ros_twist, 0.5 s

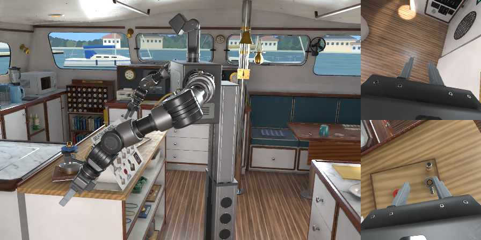R 345 -796 182, 43 -25 -87, -51 -86 0, 60. L 592 499 192, 63 -11 -77, -17 -99 0, 37. Camera 404 1560 707, -18 -96 -23, -98 18 1

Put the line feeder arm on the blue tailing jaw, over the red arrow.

right_twist: {linear: {x: -0.023, y: -0.044, z: -0.126}, angular: {x: 0.00, y: 0.00, z: 0.00}}
right_gripper: {position: 0.060}
left_twist: {linear: {x: 0.000, y: -0.001, z: 0.000}, angular: {x: 0.00, y: 0.00, z: 0.00}}
left_gripper: {position: 0.037}
